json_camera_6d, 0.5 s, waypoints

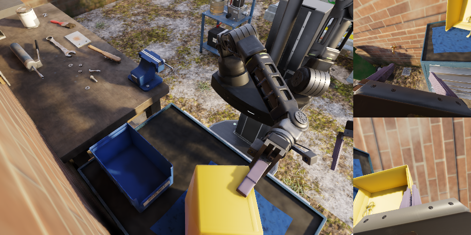R 144 159 478, -67 55 -51, 7 -63 -77, 3. L 520 160 626, -25 97 1, -66 -18 73, 110. Camera 1677, -2 -64 -77
{"right": {"position": [0.144, 0.159, 0.478], "rotation": [0.743, 0.546, -0.386, 0.065, -0.634, -0.771], "gripper": 0.003}, "left": {"position": [0.520, 0.160, 0.626], "rotation": [-0.708, -0.172, -0.685, -0.662, -0.176, 0.729], "gripper": 0.110}}

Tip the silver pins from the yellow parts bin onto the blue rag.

{"right": {"position": [0.174, 0.160, 0.479], "rotation": [0.728, 0.616, -0.301, 0.212, -0.620, -0.756], "gripper": 0.000}, "left": {"position": [0.520, 0.160, 0.626], "rotation": [-0.708, -0.172, -0.685, -0.662, -0.176, 0.729], "gripper": 0.110}}
